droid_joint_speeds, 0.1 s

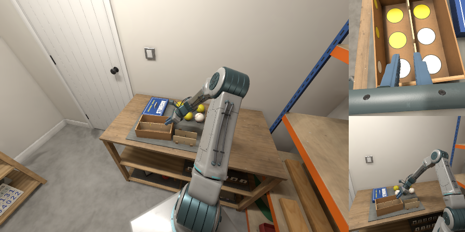R joints 52 42 28 107 -139 -36 -117, 579 -139 130, 41 52 -75, 78 -62 0, 20. Torso joints 520. Base. Head -28 42. Camera -2 111 758, 66 -34 -67, -46 -89 0

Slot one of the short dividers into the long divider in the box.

[0.34, -0.12, -0.12, 0.18, -0.04, -0.15, -0.24, 0.76, 0.000, 0.000, 0.000, 0.00, 0.00, 0.00]
